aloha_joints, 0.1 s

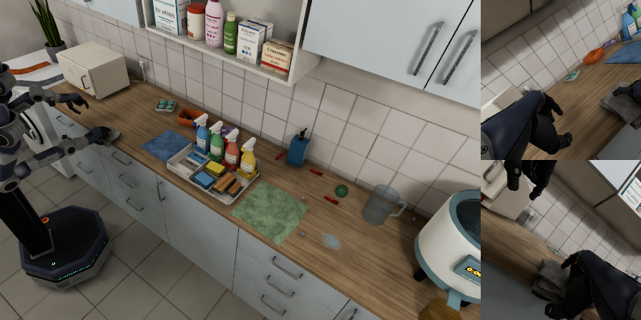R joints 30 -22 -54 97 -21 -5 4, 443 55 12, 62 27 -74, 68 29 67, 52, tips 16 1 124, 15 92 126, 6 44 74, -10 40 66, -21 39 59. L joints -32 -25 29 142 -2 -63 21, 383 214 122, 36 -3 -93, -93 -14 -35, 23, tips 15 -20 124, 15 -73 125, 7 -44 74, -10 -40 66, -21 -39 59. Torso joints 636. Base. Camera 334 -1471 1197, 41 58 -70, 85 -52 7
[-0.556, -0.434, 0.501, 2.474, -0.028, -1.095, 0.365, 0.24, 0.015, -0.020, 0.124, 0.015, -0.073, 0.125, 0.007, -0.044, 0.074, -0.010, -0.040, 0.066, -0.021, -0.039, 0.059, 0.529, -0.378, -0.944, 1.688, -0.372, -0.081, 0.071, 0.54, 0.016, 0.001, 0.124, 0.015, 0.092, 0.126, 0.006, 0.044, 0.074, -0.010, 0.040, 0.066, -0.021, 0.039, 0.059, 0.636, 0.000, 0.000, 0.000]

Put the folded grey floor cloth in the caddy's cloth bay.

[-0.556, -0.434, 0.501, 2.474, -0.028, -1.095, 0.365, 0.24, 0.015, -0.020, 0.124, 0.015, -0.073, 0.125, 0.007, -0.044, 0.073, -0.010, -0.040, 0.066, -0.021, -0.039, 0.059, 0.584, -0.361, -0.998, 1.670, -0.375, -0.089, 0.077, 0.54, 0.016, 0.001, 0.124, 0.015, 0.092, 0.126, 0.006, 0.044, 0.074, -0.010, 0.040, 0.066, -0.022, 0.039, 0.059, 0.636, 0.000, 0.000, 0.000]
